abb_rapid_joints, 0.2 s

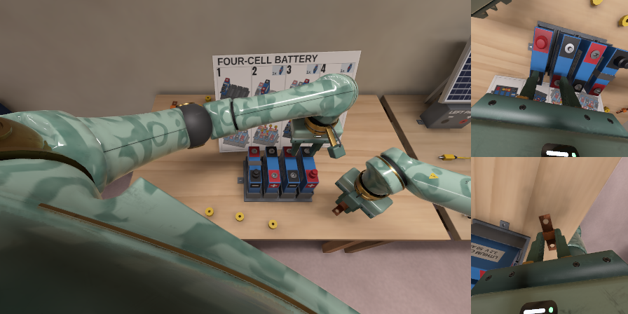R joints 79 28 -112 95 -128 74 -103, 423 -131 79, 1 0 -100, -41 -91 -1, 22. L joints 53 8 -57 83 92 -132 -45, 471 36 162, 3 1 -100, -51 86 -1, 41. Torso joints 424. Base. Camera 99 34 647, 45 27 -85, 51 -86 0
T_ROB_R: MoveAbsJ [79.5,28.0,-111.9,94.8,-128.0,74.4,-103.0], vmax, fine, tool0;
T_ROB_R: g_MoveTo 21.6;
T_ROB_L: MoveAbsJ [53.5,8.0,-57.3,83.0,91.9,-131.8,-44.7], vmax, fine, tool0;
T_ROB_L: g_MoveTo 41.3;
Set_torso [424.3];
Set_base [0.0,0.0,0.0];

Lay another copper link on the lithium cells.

T_ROB_R: MoveAbsJ [83.8,25.7,-108.3,101.8,-128.4,82.8,-87.7], vmax, fine, tool0;
T_ROB_R: g_MoveTo 0.0;
T_ROB_L: MoveAbsJ [51.8,18.2,-56.5,93.5,94.9,-133.7,-44.0], vmax, fine, tool0;
T_ROB_L: g_MoveTo 45.6;
Set_base [0.0,-0.1,0.0];
